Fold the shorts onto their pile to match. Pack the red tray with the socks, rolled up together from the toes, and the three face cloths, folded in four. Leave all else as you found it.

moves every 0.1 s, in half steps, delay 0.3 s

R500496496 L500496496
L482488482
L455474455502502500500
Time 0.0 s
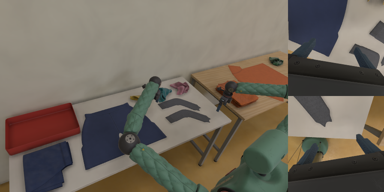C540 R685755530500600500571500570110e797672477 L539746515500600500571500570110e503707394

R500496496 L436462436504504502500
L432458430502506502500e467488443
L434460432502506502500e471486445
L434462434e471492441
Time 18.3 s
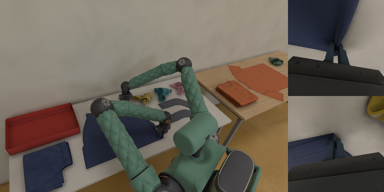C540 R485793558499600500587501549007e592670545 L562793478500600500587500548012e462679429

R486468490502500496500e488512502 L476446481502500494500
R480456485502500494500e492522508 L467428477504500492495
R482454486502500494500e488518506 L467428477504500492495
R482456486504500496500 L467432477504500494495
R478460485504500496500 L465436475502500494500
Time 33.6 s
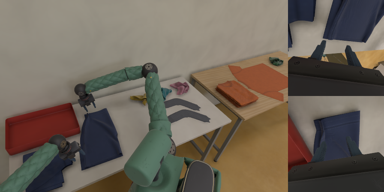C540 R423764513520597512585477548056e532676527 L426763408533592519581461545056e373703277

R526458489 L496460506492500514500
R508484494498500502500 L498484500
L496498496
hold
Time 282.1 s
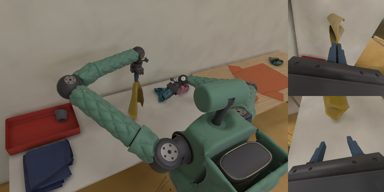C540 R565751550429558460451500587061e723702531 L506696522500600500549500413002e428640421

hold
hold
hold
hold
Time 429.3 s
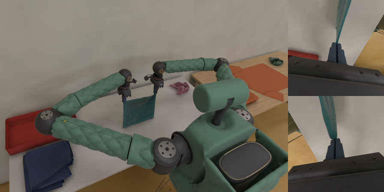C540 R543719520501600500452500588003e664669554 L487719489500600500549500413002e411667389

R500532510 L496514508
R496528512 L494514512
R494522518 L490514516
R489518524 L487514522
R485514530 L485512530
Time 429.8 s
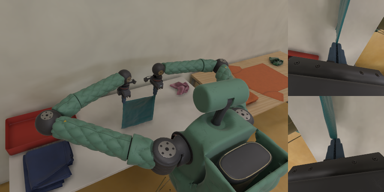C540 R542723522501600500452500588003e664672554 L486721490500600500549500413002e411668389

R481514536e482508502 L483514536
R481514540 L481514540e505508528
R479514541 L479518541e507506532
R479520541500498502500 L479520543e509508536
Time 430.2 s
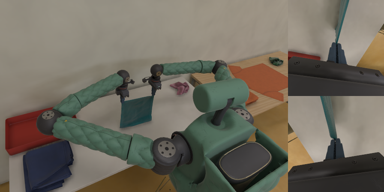C540 R540728527501600500452500588003e662675554 L483724495500600500549500413002e411670392

R479532541 L479534541e509520536
R479536543 L477536541
R477540543 L477540543
R477546541 L479544541
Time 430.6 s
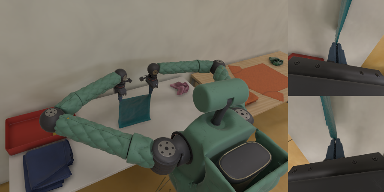C540 R535732535501600500451500587003e660675554 L479729504500600500549500413002e412671397

R477544539 L479542541
R481542538 L479538537
R485538536 L483536534
R485536532 L485538532
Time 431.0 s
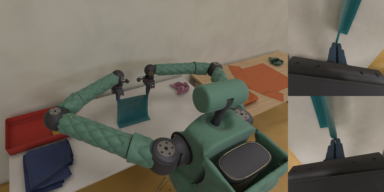C540 R530741545500600500451501587003e656680555 L474738513500600500549500413002e414675402

R485536528 L485536530e511516532
R485536528e478518499 L485536528e513518534
R487532526e470518499 L487532524
R494518516e478518497 L494520514
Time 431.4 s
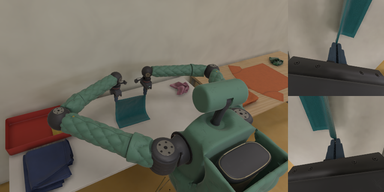C540 R525750553500600500451501587003e652685555 L469747521500600500549500413002e415680407

Le506510514
hold
hold
hold
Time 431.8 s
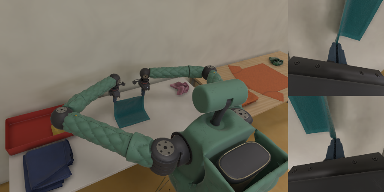C540 R522757558500600500451501587003e649688555 L466754526500600500549500413002e417682410

hold
L502498500
hold
hold
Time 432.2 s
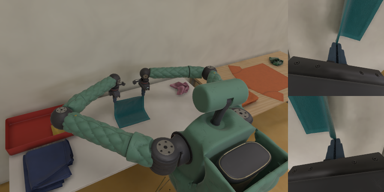C540 R523757558500600500451500587003e649689555 L466754526500600500549500413002e416682410

hold
R511502478508500504500 L510502482508500504500
R517510460518500510500e518502500 L517510464516500510500
R523514449522500513500 L521514453522500513500e487512460
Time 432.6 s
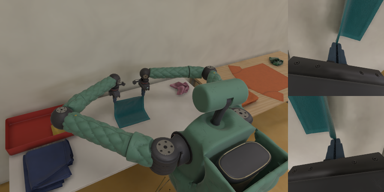C540 R523757558500600500451500587003e649689555 L466754526500600500549500413002e417682410

R523514449522500513500e524510499 L521514453522500511500
R523518449522500513500 L521520453524500513500
R525532451522500513500 L523534453524500513500
R521526451526500515500 L523530455526502515500e491518462
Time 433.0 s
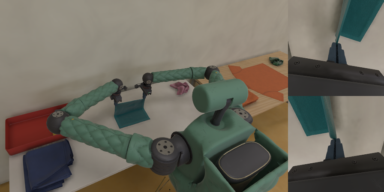C540 R526759550493599512452486586003e654688555 L469756519493599512549514414002e414683403

R523532449526500515500 L521534453524500515500
R523536453524500515500 L521540457524500515500
R523540457524500515500 L521546461526500515500
R521546461526500513500 L519550464526500515500
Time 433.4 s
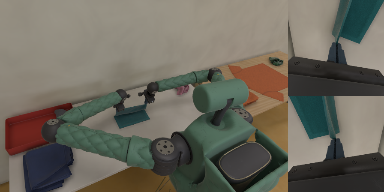C540 R529764541485595527453470583003e659691554 L473762511486595527547530417002e411686393

R519546464526500513500 L517548468526500515500
R515544470522500513500e496540494 L517546474522500513500
R515540476518500510500 L515544478518500510500
R513540480516500508500 L513544480516500508500
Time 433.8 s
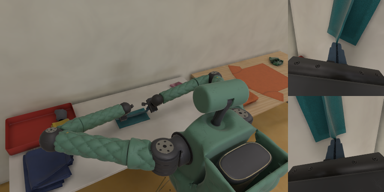C540 R534775531475586545458448575003e661699553 L477773501475586545542552425002e410694385

R512538484516500508500 L510544482516500508500
R510536488516500508500 L508540488516500510500
R508532490514500508500 L508534492514500510500e508532508
R504520494508500506500 L506520496510500506500
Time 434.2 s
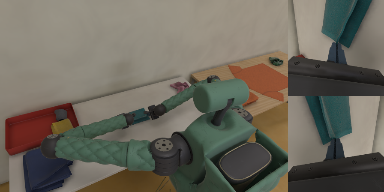C540 R536784526469577556462436567003e661707552 L479783497469577556538563433002e411703382

hold
hold
R504498498
hold
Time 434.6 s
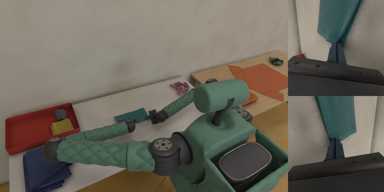C540 R537789524466571562465430562003e661714550 L480789496466571562535571438002e412709381

hold
R502498500
hold
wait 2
R502498500502500500506 L500496500500500500510
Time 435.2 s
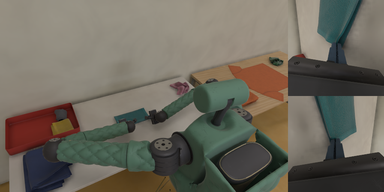C540 R537789524466571561465430562003e661714550 L480789496466571562535571438002e412709381

R502498502502500500511 L500496502500500500512
R500496504500500500500 L500496504
R500496504500500500509 L500496504500500500508
R500494504 L500494504
R500494502 L500492502
R502492498 L502492498
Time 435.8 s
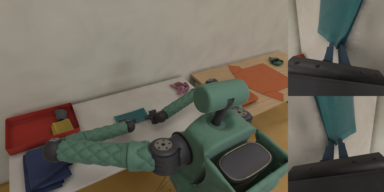C540 R537789525466571562465429562014e661714550 L480789496466571562535571438014e412709381

R506492492 L506492492
R512492484e500500500 L512492482
R517494476 L517494474
R519494468 L521494467
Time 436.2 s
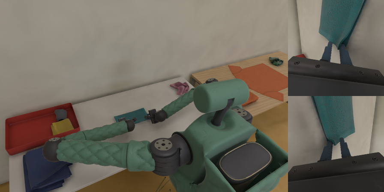C540 R537789525466571562465429562023e661713550 L479788497466571562535570438022e412708381

R521496465e500508498 L521496465
R517498474e498502500 L515496476
hold
hold
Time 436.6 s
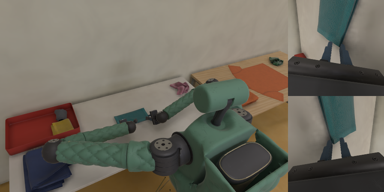C540 R539788521466571562465429561023e661714550 L482787492466571562535570438022e412709379

hold
R506484500492500502503 L502486496498492492503
R510472502482500502504 L500476492494486484505
R514468504480498501500 L500472492492482482500
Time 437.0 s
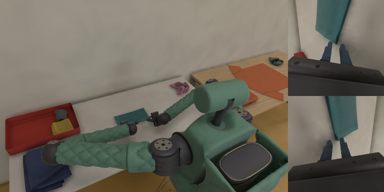C540 R541788518466571562465429561023e661714550 L484787489466571562535570438022e412709378

R516468508480498501500 L500472494493482480506
R520470513480498501500 L500476494491482480500e496480504
R520472515478498503503 L498478494491482480500
R522476517478498503500 L498482496493482480500
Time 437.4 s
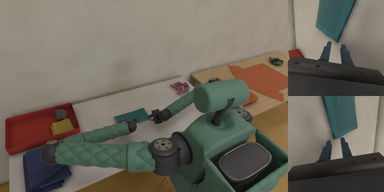C540 R542784518465576555465435568027e667711550 L483784488467576557546565439027e411708377

R524478519480498501500 L500484498493482480500
R525478521480496503500 L500486498493478480500
R525480523480494507504 L500490500492472482503
R527484525480494507500e562474486 L500494502492470482500
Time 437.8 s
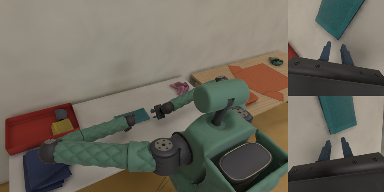C540 R546778521463583542466446576030e678705549 L483780487472583548563553443028e410704375

R533484529478494509500e566468482 L498494506492470482504
R535484531478492509500e569474478 L494492506492470482500
R539484535480492509503e573480474 L494492508492468482505
R541484539480492509500e567478474 L492494510492468482500
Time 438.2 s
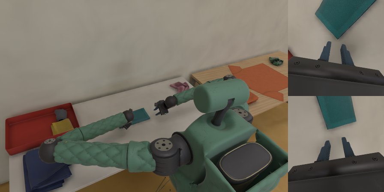C540 R551775526459586529465456582034e692699546 L482778487477589538579540454028e410704377

R543484541480494509500e563478474 L490494510492470484500
R547484545480494509500e563480472 L488496512492470482500
R549486545480492509504e557484471 L488494516492470482500
R553486551480492511500e551484471 L486494518492468482500
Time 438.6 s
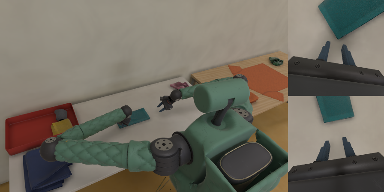C540 R559772534452587513463466586037e707694541 L481777489481594528592527471033e411704379

R555488553480492509500e545492473 L484496518492468482500
R559488556480492509500 L482496518492468482500
R561488556480492509505 L481496520492470482500
R562490560480494509500 L481496522492470484500
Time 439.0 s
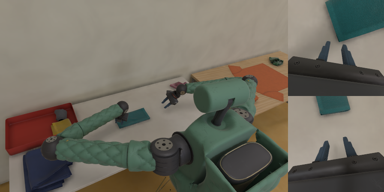C540 R569769544445584498460476589041e721689534 L478777493489597519599513492033e411705381

R564490562480494509500 L479496523492470484503
R566492564480492509500 L479496525492470482500
R566492566480492509505e504510496 L479498525494470482500e504504518
R570494570480492509500e502508498 L477498527494468482500
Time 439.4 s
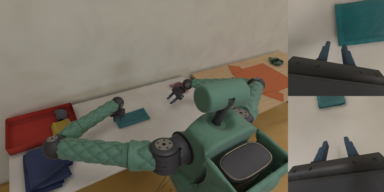C540 R582768557440578483457487589046e731690527 L474776497498599512599500514033e412706382

R564494564482494508500e494512504 L477496525494472484500
R543496539488496506500e488514508 L486498516496482490500
R516496512496498502500e490506508
hold
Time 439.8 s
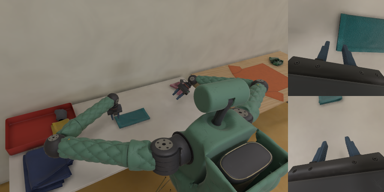C540 R597767571436570469453497588051e735692523 L470776503509599507593489536036e412706385

L500498494500500500500
hold
L500498498
R496498498 L498498498
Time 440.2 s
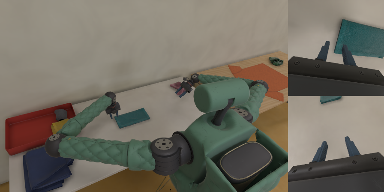C540 R603767576435567464451500587051e736692523 L468777506512599506589486544036e412707386

R494496496 L496498498
hold
hold
hold
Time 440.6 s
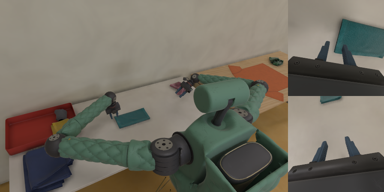C540 R602767576435567464451500587051e735692523 L468776506513599506589486544036e412707386

L508516500
L518534504500500502503
L522542507
L522540507500500502505
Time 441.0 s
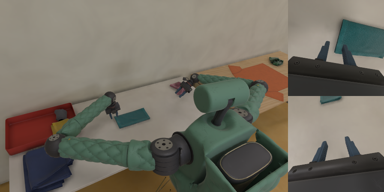C540 R602766576435567464451500587051e735692523 L468776506513599506589486544036e412707386

L522540505
L520536505
L512528502
L504520498
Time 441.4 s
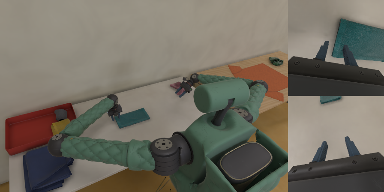C540 R602767576435567464451500587051e735692523 L472785507511599506589487544041e414712389

L498512498
L500510498500500500494e506502516
L502506500
L504500500500500500493
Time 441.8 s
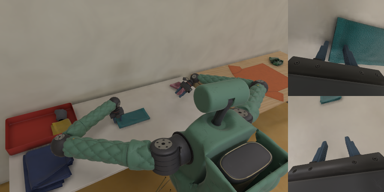C540 R602766576435567464451500587051e735692523 L475791508511599506589488544041e415715391

L506500500
L506500500500500500490
L506500500500500500490
L506502500500500500496
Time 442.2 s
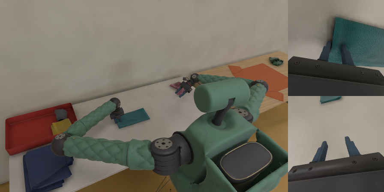C540 R602767576435567464451500587051e735692523 L475793508511599506589487544029e416715392

L508502500
L508502500500500500494
L508502500
L506502500500500502494
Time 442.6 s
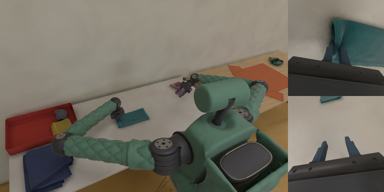C540 R602766576435567464451500587051e735692523 L476793509511599506589487544016e416715393

L506502500500500502494
L506502500500500500495
L504502498500500500495
L502502498500500500495
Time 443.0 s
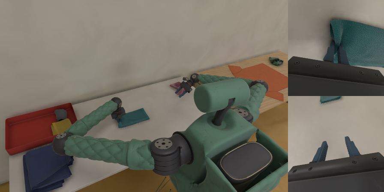C540 R602766576435567464451500587051e735692523 L477792510511599506589488544011e416715394

hold
hold
L500502496
hold
hold
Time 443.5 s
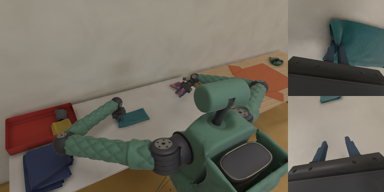C540 R602766576435567464451500587051e735692523 L478792510511599506589488544011e417716395

L502474498502500494500
L506448500504500488500
L508434502508500484500
L514436502506500486500
L522436507502500496500e499482520
L530438513498500506500e507476548
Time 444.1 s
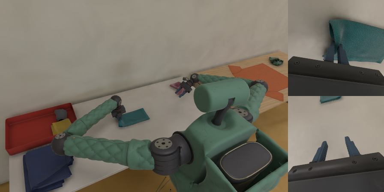C540 R602767576435567464451500587051e735692523 L479786511516598508588482544011e416714393

L542446519494500512500
L549452523492500514500
L555460527489500520500
L559468528487500524500
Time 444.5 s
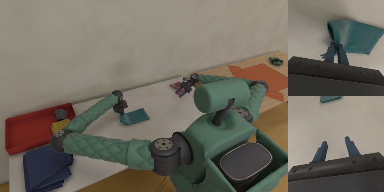C540 R602766576435567464451500587051e735692523 L484774513517598509588481544011e415710395

L563476530487500528500e545478617
L565482530485500530500e555476623
L565492532485500530500e565484624
L567504532483500532500e575490624
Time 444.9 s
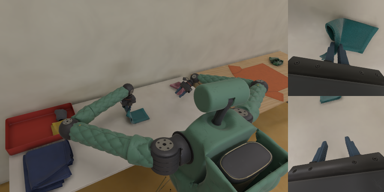C540 R602767576435567464451500587051e735692523 L496767519503600501589497545011e420706412

L561514528485500532500e579492616
L557518525485502532500e583476614
L547522521485502528500e579462602
L540520517487500524500e576454590
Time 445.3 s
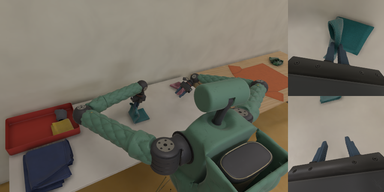C540 R602767576435567464451500587051e735692523 L510766526481598490587522544011e432702436

L532524513489500522500e572456578
L528526511491500522500e572458572
L524528511491500520500e580464572
L522530509489500520500e580470566
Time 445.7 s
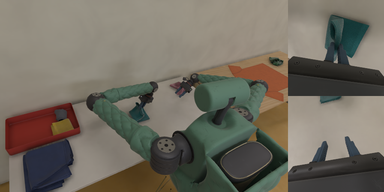C540 R602766576435567464451500587051e735692523 L520771531462590480581543540011e447694456

L520532509492500516500e578478560
L518538506494500514500e563504544
R498494498 L512536506496500510500e551524533
L510540500496500510500e545536527
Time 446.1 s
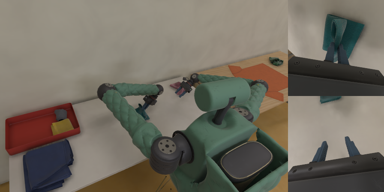C540 R602767576435567464451500587051e735691523 L525778533449582474573557536011e462685469

L506526500e534526519
hold
hold
hold
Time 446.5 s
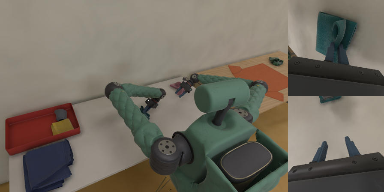C540 R602767576435567464451500587051e735693523 L528787534443577471569564534011e472687476

hold
L500498498500500500509
L498498496
L496496496500500500510
L494496494500500500507
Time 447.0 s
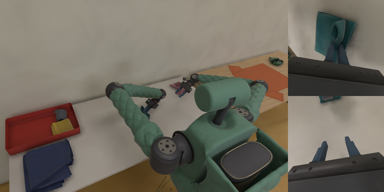C540 R602766576435567464451500587051e735692523 L528787535442577472569564534011e473687477

L496496494500500500503
L496496496
L498496498
L510498502
